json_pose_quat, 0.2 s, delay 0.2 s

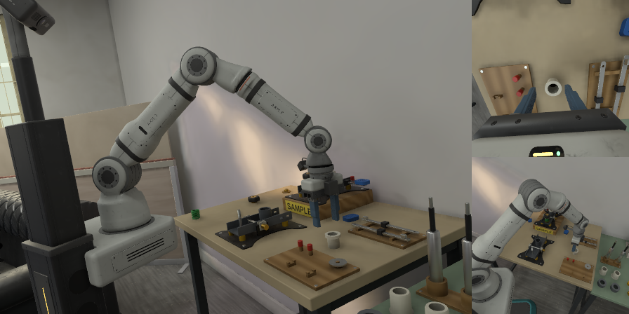R 345 -514 79, 0 0 -100, 92 -40 0, 58. Base. Camera -552 -961 417, 77 63 -13, 61 -78 -14
{"arm": {"position": [0.345, -0.514, 0.079], "rotation": [0.001, -0.835, -0.550, -0.001], "gripper": 0.058}, "base": [0.000, 0.000, 0.000]}

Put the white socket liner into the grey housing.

{"arm": {"position": [0.344, -0.530, 0.070], "rotation": [-0.001, -0.835, -0.550, 0.000]}}
